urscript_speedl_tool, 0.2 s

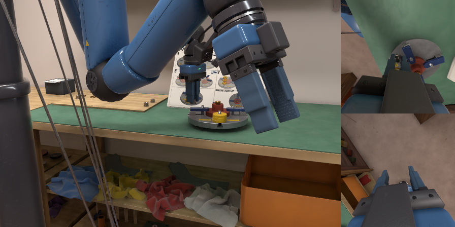R 139 112 395, 33 89 -31, -68 0 -73, 57. L 76 235 1079, 0 100 1, 66 0 75, 18. Base. Camera 337, 0 26 97, 100 1 0

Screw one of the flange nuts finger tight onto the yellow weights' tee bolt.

speedl(in_tool([0.000, 0.000, 0.000, 0.00, 0.00, 0.00]), a=5) # right
rq_move(100) # right
speedl(in_tool([-0.253, 0.029, -0.004, -0.01, 0.00, -0.42]), a=5) # left
rq_move(255) # left
set_base([0.000, 0.000, 0.00])
